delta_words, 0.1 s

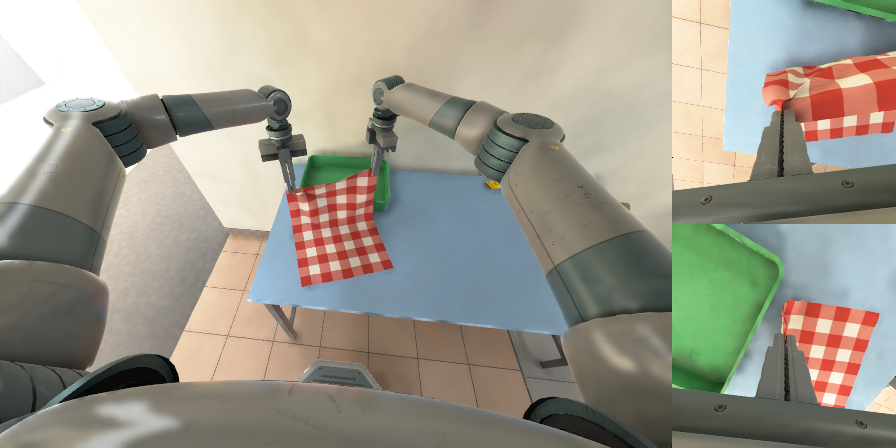R 137 515 631, -1 100 -1, 24 -1 -97, 2. L -146 516 547, 4 99 -14, 97 0 24, 2. Base. Head 5 52. Camera 779, 0 79 61, 100 0 0

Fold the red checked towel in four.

R left 3 down 12 away 12 tipaway 0 open 2 L left 3 down 12 away 12 tipaway 0 close 2 B500500500
